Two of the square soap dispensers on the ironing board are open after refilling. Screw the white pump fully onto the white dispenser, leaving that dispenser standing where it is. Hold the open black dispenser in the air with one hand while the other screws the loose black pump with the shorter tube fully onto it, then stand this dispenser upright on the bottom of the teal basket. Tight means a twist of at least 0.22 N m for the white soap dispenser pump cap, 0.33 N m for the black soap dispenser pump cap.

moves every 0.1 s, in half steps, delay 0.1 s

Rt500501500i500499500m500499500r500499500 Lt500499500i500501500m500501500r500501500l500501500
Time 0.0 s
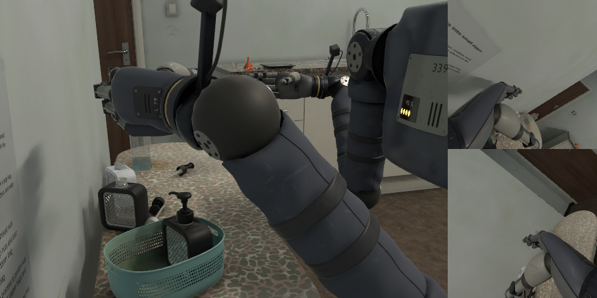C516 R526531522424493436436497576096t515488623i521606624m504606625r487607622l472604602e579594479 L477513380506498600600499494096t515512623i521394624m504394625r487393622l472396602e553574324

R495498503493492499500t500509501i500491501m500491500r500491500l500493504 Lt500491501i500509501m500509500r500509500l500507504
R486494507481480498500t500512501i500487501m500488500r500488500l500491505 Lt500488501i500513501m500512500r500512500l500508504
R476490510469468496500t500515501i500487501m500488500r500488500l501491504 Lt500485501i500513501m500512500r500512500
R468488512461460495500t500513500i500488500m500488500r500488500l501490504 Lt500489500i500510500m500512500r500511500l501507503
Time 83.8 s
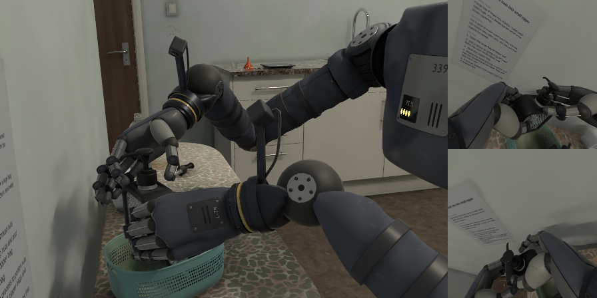C516 R469548383513551415402521497066t514514624i522577624m504615624r487614619l471608600e514558491 L474559376451544575585504553035t515479624i521430626m504430625r488430622l472412610e574574305

Rt501504500i499501501
Ri499501501
hold
hold
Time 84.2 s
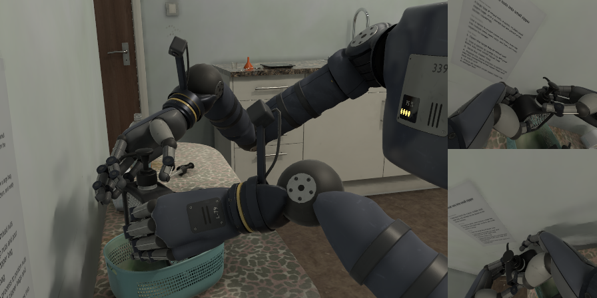C516 R469548383513551415402521497063t515518624i521578625m504615624r487614619l471608600e514558491 L474559376451544575585504553035t515479624i521430626m504430625r488430622l472412610e574574305

R504474512i500497500m500483501r501484503l502490506
R505448522m500480501r501481503l502487507
R502428517500496504500r500484501
R500424504502488508500m500487500r500488500l500492504
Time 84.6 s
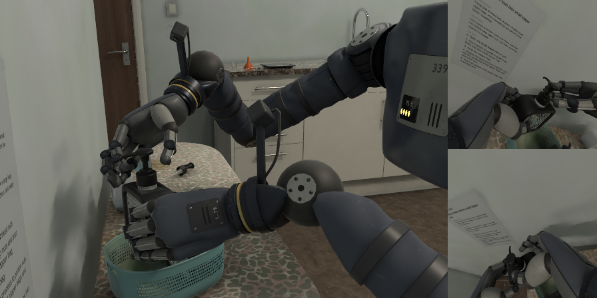C516 R470539387513551415402520497052t515518624i521575625m504596625r488596622l473596606e512554492 L474559376451544575585504553035t515479624i521430626m504430625r488430622l472412610e574574305

R498450496504472516500m500487500r500488500l500493503
R497482495506458524500m500488500r500488500l500487502
R495496496505452527500m500488500r500488500l500486501 L500500500
R495498496503452528500t500503500i500498500m500501500
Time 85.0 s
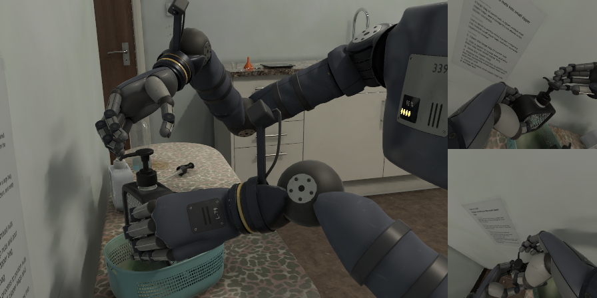C516 R470533386528557423405506470045t515518624i521575625m504580625r488581622l473581610e509549492 L474560376451544575585504553035t515479624i521430626m504430625r488430622l472412610e574574305

R497498495504452529500t501514498i500492499m500501500
R499500494506452529500t500499500i500500501m500499500
R499498494506454529500t501507499i500497500m500493500r500499500
R499498494507454530500t500493501i500505500
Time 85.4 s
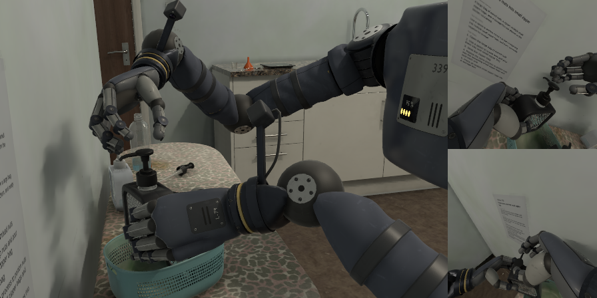C516 R470533385540567437422489438037t515523624i521572625m504578625r488576622l472578609e506546488 L474560376451544575585504553035t515479624i521430626m504430625r488430622l472412610e574574305

R499498494507452530500i500503500
R501498493506452529500
R501498493506452529500
R501500493506452529500
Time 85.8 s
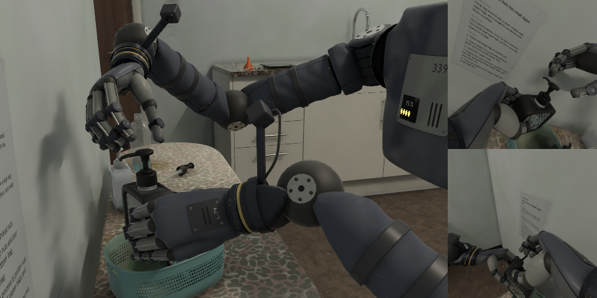C516 R470533384544578456453478415041t515519624i521575625m504575625r488576622l472578609e502542480 L474560376451544575585504553035t515479624i521430626m504430625r488430622l472412610e574574305

R501498493506454529500
R501498493504454529500
R503498494506452529500
R503500494506452529500
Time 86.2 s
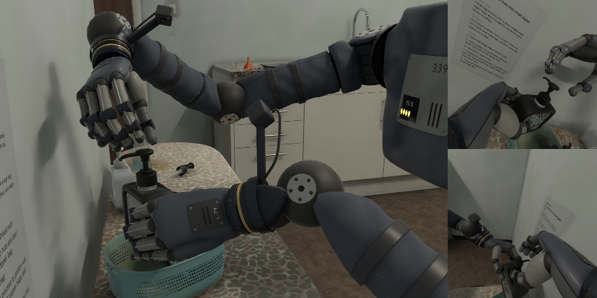C516 R470533384539588474491475404041t515519624i521575625m504575625r488576622l472578609e498535469 L474560376451544575585504553035t515479624i521430626m504430625r488430622l472412610e574574305

R503498492506452529500
R503498494506452529500
R505500493507452530500e492448468
R505500493507454530500e494444476
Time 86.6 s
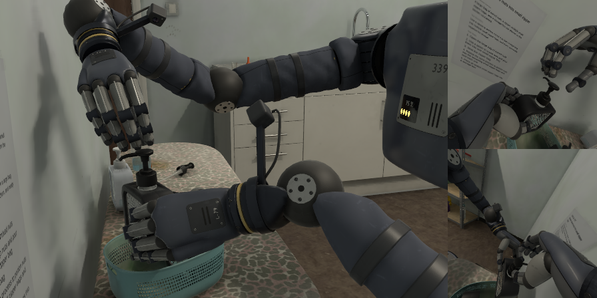C516 R470533383525596489531481407041t515519624i521575625m504575625r488576622l472578609e496525460 L474560376451544575585504553035t515479624i521430626m504430625r488430622l472412610e574574305

R504498495506454529500e496444475
R504502495505454527500e497448472
R503512496505456527500e499458480
R503526496505462522500e502480481
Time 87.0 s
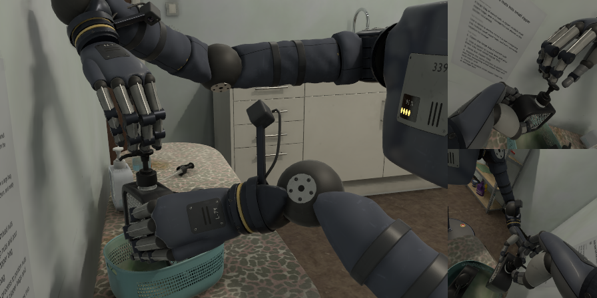C516 R470535382504600499566497425041t515519624i521575625m504575625r488576622l472578609e496514455 L474560376451544575585504553035t515479624i521430626m504430625r488430622l472412610e574574305

R502544499503478514500e499508494
R502554499
R501548502500500500500
R501532502
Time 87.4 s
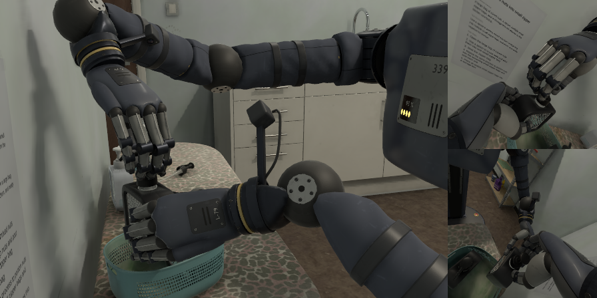C516 R470544382500600500571500430041t515519624i521575625m504575625r488576622l472578609e496518455 L474560376451544575585504553035t515479624i521430626m504430625r488430622l472412610e574575305

R500516500
R500508500
hold
hold
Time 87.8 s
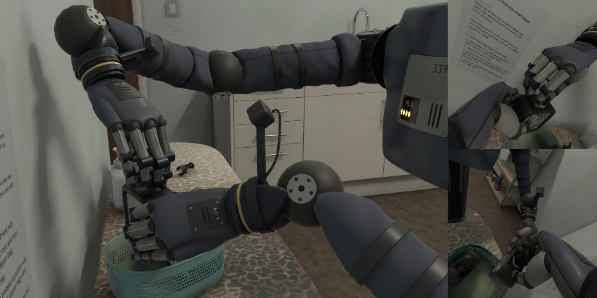C516 R470547382501600500571500430041t515519624i521575625m504575625r488576622l472578609e496520455 L474560376451544575585504553035t515479624i521430626m504430625r488430622l472412610e574575305

hold
R500496500t500505500i500495500m500496500r500495500l500495500
R499494498
Rt500505500i500495500m500496500r500495500l500495500
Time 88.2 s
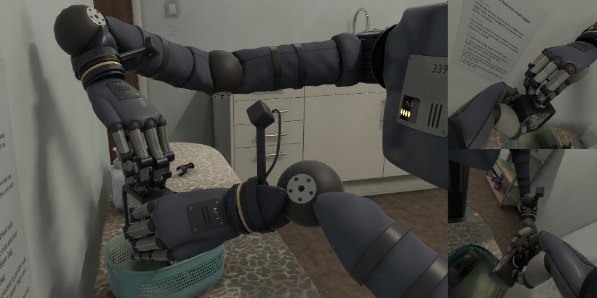C516 R470546382500600500571500430034t515522624i521571625m504572625r488572622l472574609e496519455 L474560376451544575585504553035t515479624i521430626m504430625r488430622l472412610e574575305

Rt500504500i500495500m500496500r500495500l500495500
Rt500504500i500495500m500496500r500495500l500495500
Rt499504500i500498500m500496500r500495500l500495500
Rt499504500i500501500m500496500r500495500l500495500
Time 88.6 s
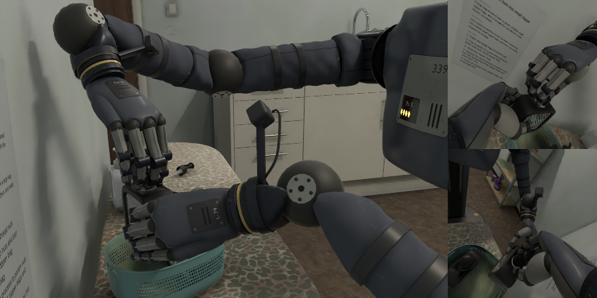C516 R470546382501600500571500430026t515526625i521568626m504567625r488566622l472568609e496519455 L474560376451544575585504553035t515479624i521430626m504430625r488430622l472412610e574575305

Rt500499500m500496501r500495500l500495500
Rm500496501r500495500l500495500
Rt501507498i500495499m500499499r500499500l500498500
Rt501517496i500491498m500498498
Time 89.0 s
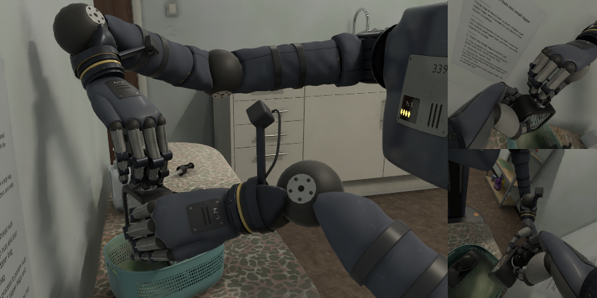C516 R470546382501600500571500430024t515527624i521568625m504564626r488560622l472562609e496519455 L474560376451544575585504553035t515479624i521430626m504430625r488430622l472412610e574575305

Rt501518496i500491498m500497498
R501500502499502503500t502520494i499488497m500494498
R501500502499516503500t503522492i499485496m500493497 L503498501502496499500
R501500502500536500500t503522492 L503498501502494499500
